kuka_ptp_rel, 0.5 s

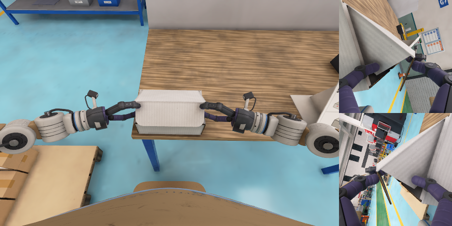R joints 45 63 -87 119 8 12 -149, 358 -102 135, 37 92 -14, 25 -25 -94, 54, tips 0 -35 134, 0 35 136. L joints 56 61 -101 118 13 13 -146, 360 100 134, 35 -93 -15, -25 -25 94, 53, tips 0 35 135, 0 -35 135. Torso joints 481. Base. Head 0 57. Camera 91 0 536, 54 0 -84, 0 -100 0

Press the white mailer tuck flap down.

R: PTP_REL {A1 5.89, A2 -0.06, A3 2.12, A4 -1.97, A5 -8.93, A6 4.30, A7 13.86}
R: GRIP(53.5)
R: SET_index({index_x 0.0, index_y 0.7, index_z -1.1})
L: PTP_REL {A1 6.13, A2 -0.39, A3 2.18, A4 -3.98, A5 -9.14, A6 7.45, A7 14.26}
L: GRIP(53.3)
L: SET_thumb({thumb_x 0.0, thumb_y 1.1, thumb_z -0.3})
